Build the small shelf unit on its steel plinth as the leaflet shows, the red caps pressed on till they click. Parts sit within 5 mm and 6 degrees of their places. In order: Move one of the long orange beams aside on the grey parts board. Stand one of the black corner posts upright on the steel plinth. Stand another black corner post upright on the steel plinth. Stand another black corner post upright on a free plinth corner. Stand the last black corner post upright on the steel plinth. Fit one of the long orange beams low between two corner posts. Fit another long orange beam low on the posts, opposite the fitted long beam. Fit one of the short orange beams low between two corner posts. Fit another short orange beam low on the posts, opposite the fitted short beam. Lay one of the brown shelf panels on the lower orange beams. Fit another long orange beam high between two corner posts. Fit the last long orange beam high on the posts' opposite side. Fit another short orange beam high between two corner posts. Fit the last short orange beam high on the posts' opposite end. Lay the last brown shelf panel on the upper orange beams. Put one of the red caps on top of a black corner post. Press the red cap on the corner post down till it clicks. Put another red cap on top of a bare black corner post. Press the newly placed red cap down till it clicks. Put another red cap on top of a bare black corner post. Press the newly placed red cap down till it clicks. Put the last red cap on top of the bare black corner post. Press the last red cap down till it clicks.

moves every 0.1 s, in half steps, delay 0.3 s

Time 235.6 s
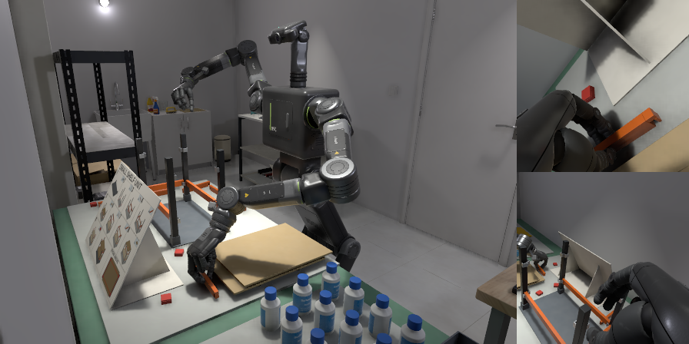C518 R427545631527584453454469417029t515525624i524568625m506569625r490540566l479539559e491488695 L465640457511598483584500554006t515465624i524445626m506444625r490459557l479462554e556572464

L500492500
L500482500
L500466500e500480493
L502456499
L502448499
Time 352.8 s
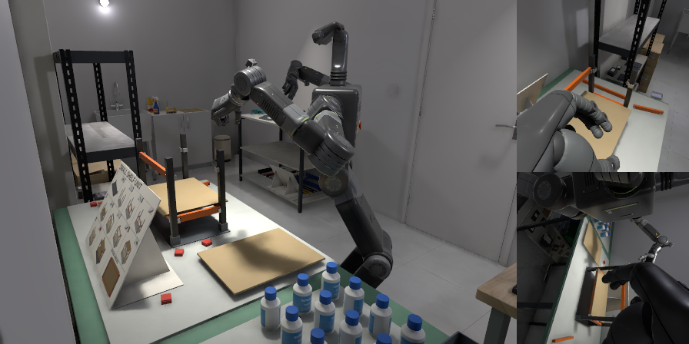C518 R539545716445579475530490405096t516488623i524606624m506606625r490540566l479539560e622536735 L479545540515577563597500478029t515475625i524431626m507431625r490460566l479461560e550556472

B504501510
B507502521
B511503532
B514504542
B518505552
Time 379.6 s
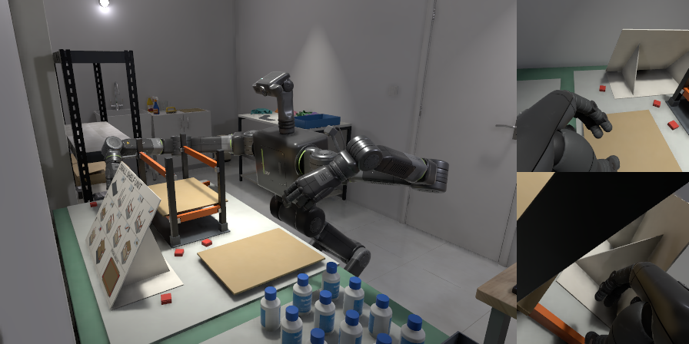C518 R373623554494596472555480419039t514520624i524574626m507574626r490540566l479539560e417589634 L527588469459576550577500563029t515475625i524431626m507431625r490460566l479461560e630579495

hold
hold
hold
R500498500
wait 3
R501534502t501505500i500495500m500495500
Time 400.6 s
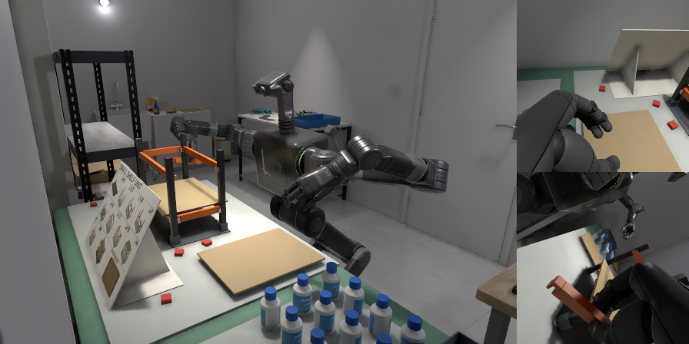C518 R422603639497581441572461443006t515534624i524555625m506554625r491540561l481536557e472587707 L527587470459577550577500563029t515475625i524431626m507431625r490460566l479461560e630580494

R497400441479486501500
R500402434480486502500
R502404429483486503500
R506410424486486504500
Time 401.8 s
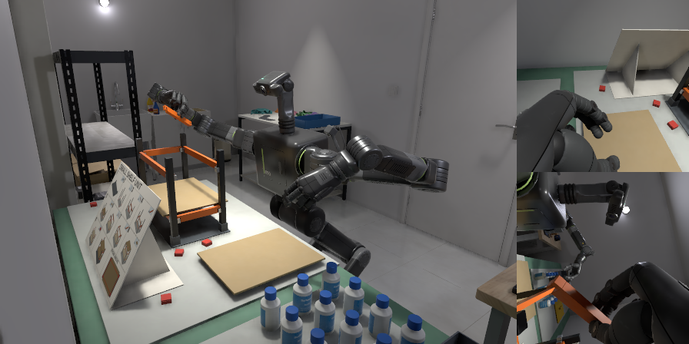C518 R424547596514557419586453482006t515534624i524555625m506554625r491540561l481536557e437575683 L527587470459577550577500563029t515475625i524431626m507431625r490460566l479461560e630579495

R530470391501494509500
R532478390504496507500
R533488389505498509500
R536502390508500509500
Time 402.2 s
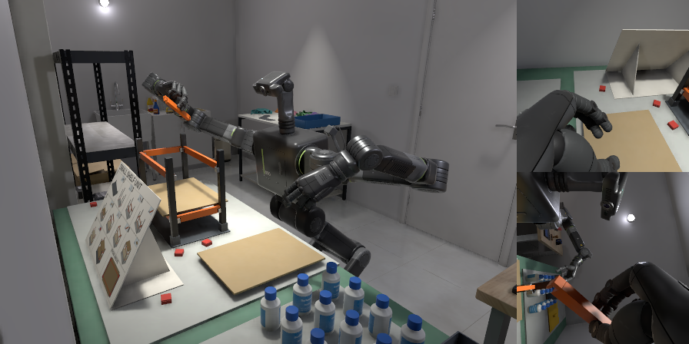C518 R429538574516557420590458489006t515534624i524555625m506554625r491540561l481536557e428565667 L527588470459577550577500563029t515475625i524431626m507431625r490460566l479461560e630579495

R539512390511502507500e494464429
R539524395513506506500e500462434
R541534398515512505500
R543548404519518505500
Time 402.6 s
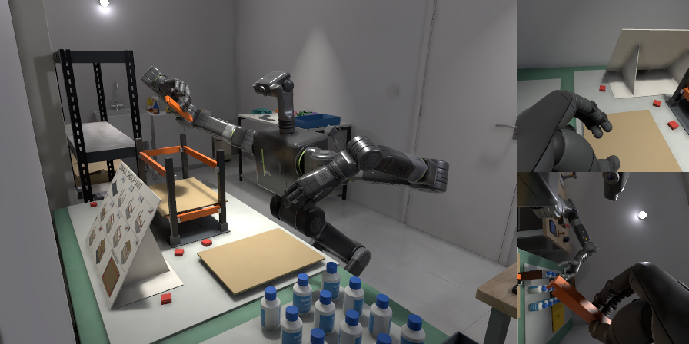C518 R437536551514562423593464488006t515534624i524555625m506554625r491540561l481536557e424557650 L527588470459577550577500563029t515475625i524431626m507431625r490460566l479461560e630579495

R545560412524522504500
R543572425529528501500
R543580436532534499500
R538580454534540498500
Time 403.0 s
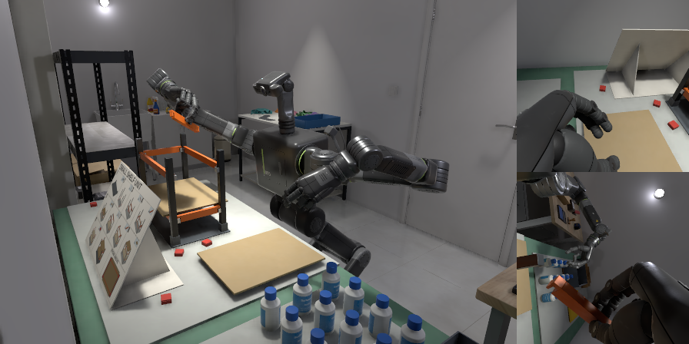C518 R445545530505572431592470476006t515534624i524555625m506554625r491540561l481536557e424550637 L527588469459576550577500563029t515475625i524431626m507431625r490460566l479461560e630579495

R534578468533542497500
R525568480533544497500
R518558487533544497500
R509542492530542496500
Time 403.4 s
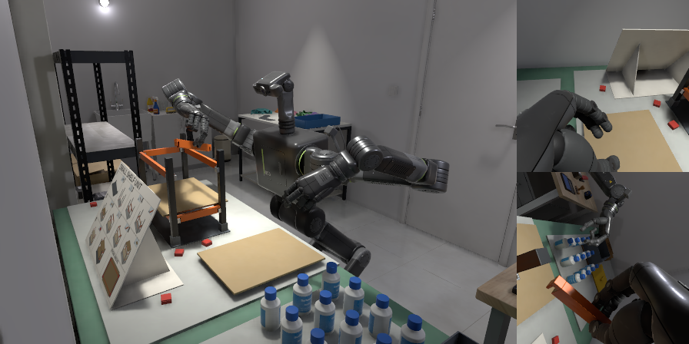C518 R453561518491586450583479449006t515534624i524555625m506554625r491540561l481536557e428541628 L527588469459576550577500563029t515475625i524431626m507431625r490460566l479461560e630579495

R506532494527538495500
R501522497521530497500
R500514500515522498500
R499510503511514498500
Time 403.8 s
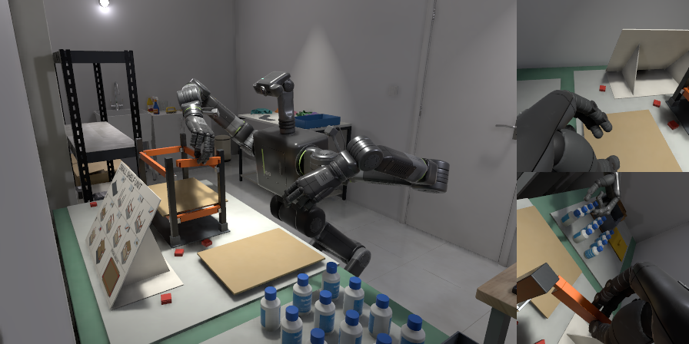C518 R457573516483595474563491423006t515534624i524555625m506554625r491540561l481536557e437529623 L527588469459576550577500563029t515475625i524431626m507431625r490460566l479461560e630579495

R498510504507510500500
hold
hold
R498500501500500500500
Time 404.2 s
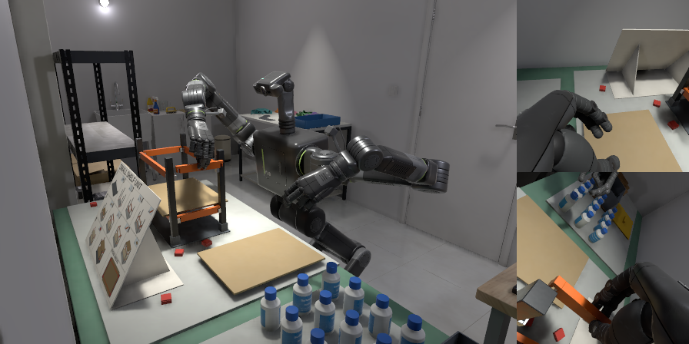C518 R457576516481597487552499414006t515534624i524555625m506554625r491540561l481536557e444523619 L527588469459576550577500563029t515475625i524431626m507431625r490460566l479461560e630579495

hold
hold
hold
R499498503
hold
hold
R499498503
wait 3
R493498509502504499500
R489498513501508497500
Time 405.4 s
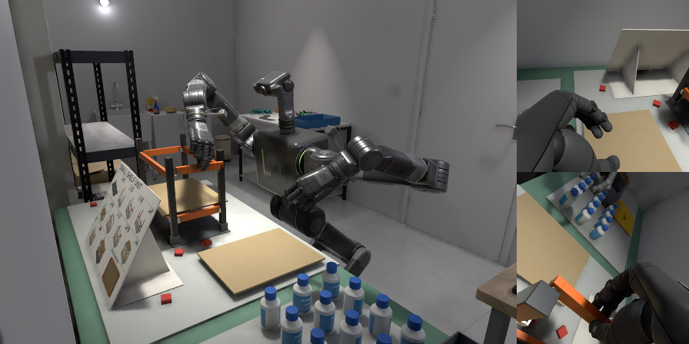C518 R457577517481597488550500414006t515534624i524555625m506554625r491540561l481536557e445523619 L527588469459576550577500563029t515475625i524431626m507431625r490460566l479461560e630579495

R487498517499510498500
R487498517499510498500
R485500514
R486500508
R488498507501496502500
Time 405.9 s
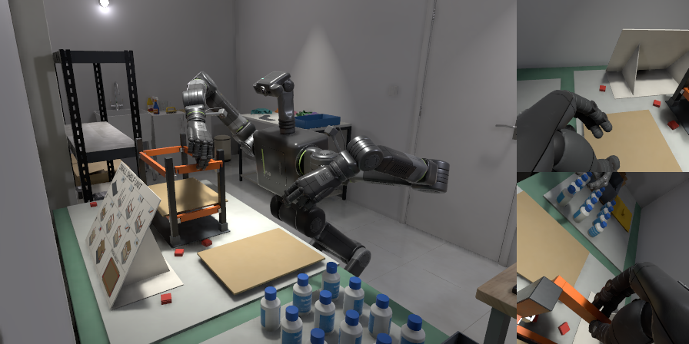C518 R456577518481598489547499412006t515534624i524555625m506554625r491540561l481536557e445522621 L527588469459576550577500563029t515475625i524431626m507431625r490460566l479461560e630579495

R491498508501488502500
R492498510500484500500
R493500511499484498500
R495504510499488498500
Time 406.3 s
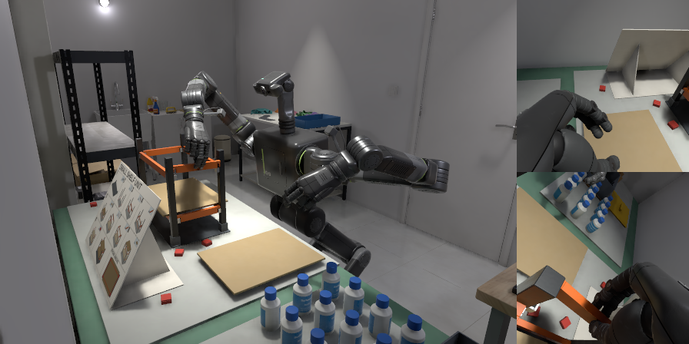C518 R453577520481598490545500411006t515534624i524554625m506554625r491540561l481536557e445522623 L527588469459576550577500563029t515475625i524431626m507431625r490460566l479461560e630579495

R498510508500492500500
R499508505
hold
R499500503
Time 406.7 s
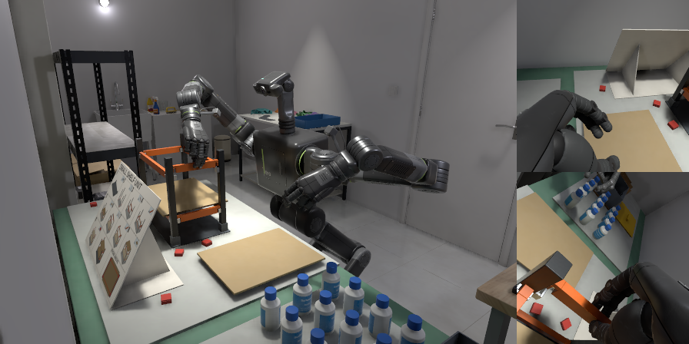C518 R452577522482598488554499416006t515534624i524555625m506554625r491540561l481536557e441526624 L527588470459576550577500563029t515475625i524431626m507431625r490460566l479461560e630579495

hold
hold
R498500501
R500504500
R501508502502500499500
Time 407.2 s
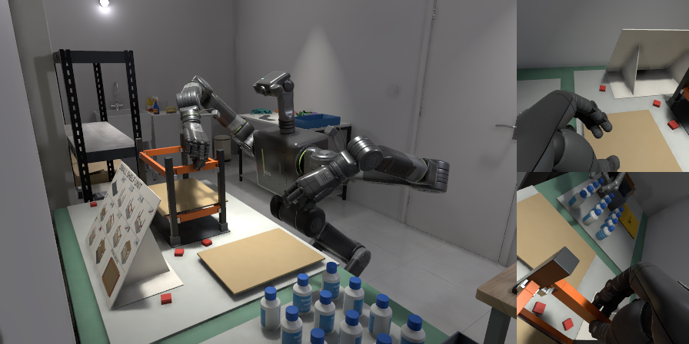C518 R453579523482598488555500417006t515534624i524555625m506554625r491540561l481536557e440526624 L527588469459576550577500563029t515475625i524431626m507431625r490460566l479461560e630579495

R499510503
R497510502
R497510502
R498510501
R498510501
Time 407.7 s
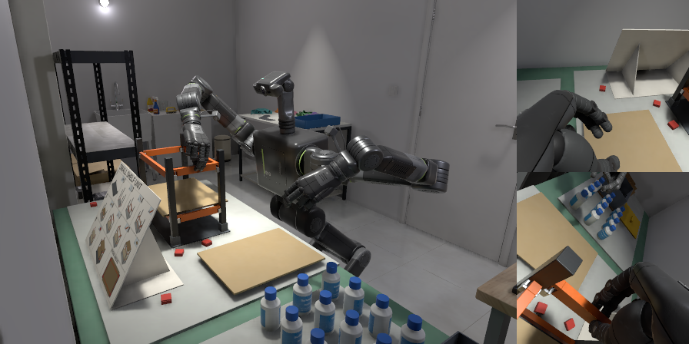C518 R453580523483598488555500417006t515534624i524555625m506554625r491540561l481536557e440527624 L527588469459576550577500563029t515475625i524431626m507431625r490460566l479461560e630579495

hold
R499502503
hold
hold
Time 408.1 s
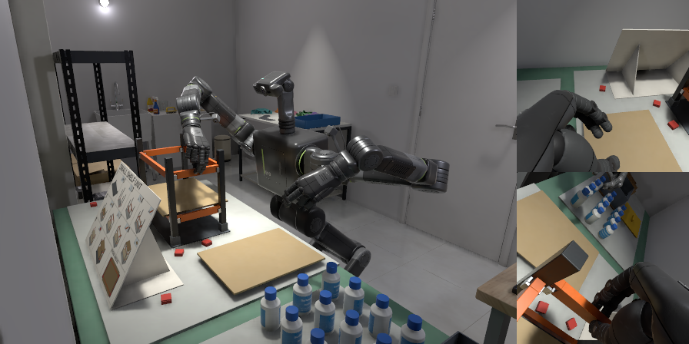C518 R453583523483598488555500417005t515534624i524554625m506554625r491540561l481536557e439527624 L527588469459576550577500563029t515475625i524431626m507431625r490460566l479461560e630579495

hold
Rt501510497i499495498m500495498l499500500
Rt500499500i500499500m500499500l500500501
R498500501i500501500m500501500l501500500
Rt500499500i500502500m500502500l501500500
Rt500499500i500503500m500503500
Rt500498500i500503500m500503500
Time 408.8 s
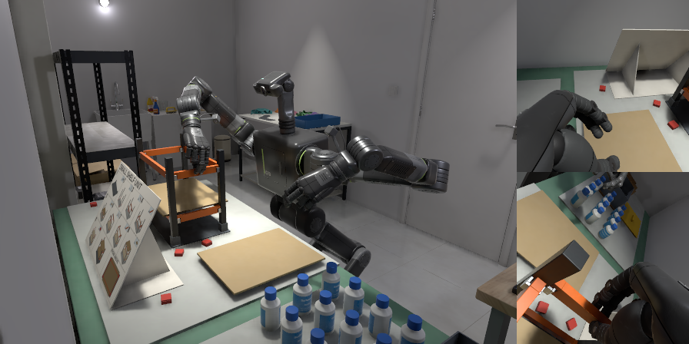C518 R453583523483598488555500417007t515533624i524555625m507555626r491540561l480536557e439527624 L527588469459576550577500563029t515475625i524431626m507431625r490460566l479461560e630579495

Rt500492500i500510500m500510500r500500502l500501501
Rt500492500i499511500m500511500l499502502
Rt500496500r499500503
Rl499502502
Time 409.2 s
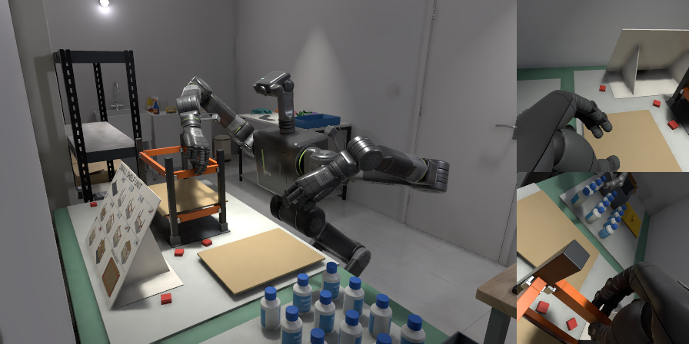C518 R453583523483598488555500417012t515531624i524558626m506558626r491540561l480536557e439527624 L527588469459576550577500563029t515475625i524431626m507431625r490460566l479461560e630579495

Rr500500502l500501501
Rr500500502
R499492503
R503480505
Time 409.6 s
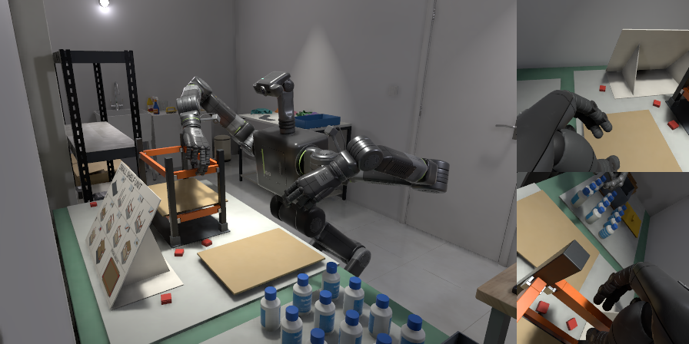C518 R453583523483598488555500417029t515525624i523569626m507568626r490540564l479538559e439527624 L527588469459576550577500563029t515475625i524431626m507431625r490460566l479461560e630579495

R504468507
R504464507
R506456506
R509442507
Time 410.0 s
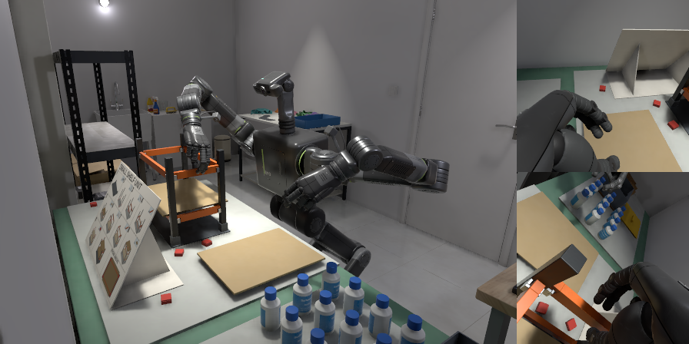C518 R453580523483598488555500417029t515525624i523569626m507569626r490540566l479539559e440527624 L527588469459576550577500563029t515475625i524431626m507431625r490460566l479461560e630579495

R509446507
R503470505
hold
hold
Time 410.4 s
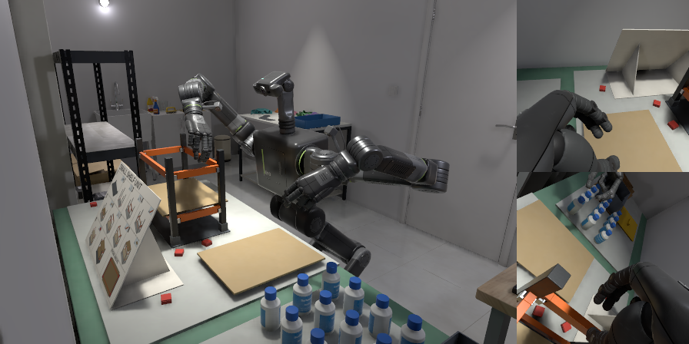C518 R455572524483598488555500417029t515525624i523569626m507569626r490540566l479539559e442524626 L527588469459576550577500563029t515475625i524431626m507431625r490460566l479461560e630579495

hold
hold
hold
R499492503e505490501 L499490503e501492502
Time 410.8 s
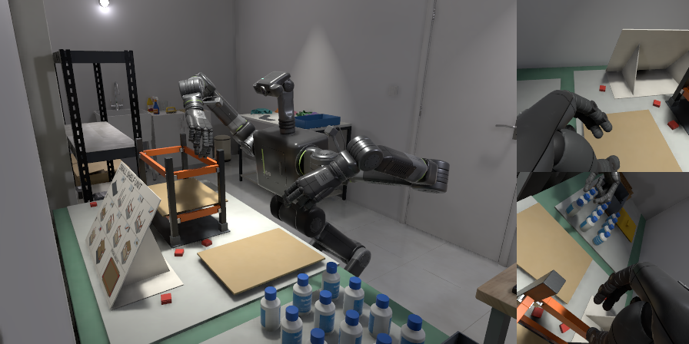C518 R455568524483598488555500417029t515525624i523569626m507569626r490540566l479539559e443523626 L527588469459576550577500563029t515475625i524431626m507431625r490460566l479461560e630579495

R500478504498500501500e508480502 L499478503e504476502
R500462504e508468502 L501464502e505460501
R500454504e504462500 L501454502e506452499
R499446503e506456499 L499444503e505446497
R498444501e507454496 L497442502e504446495
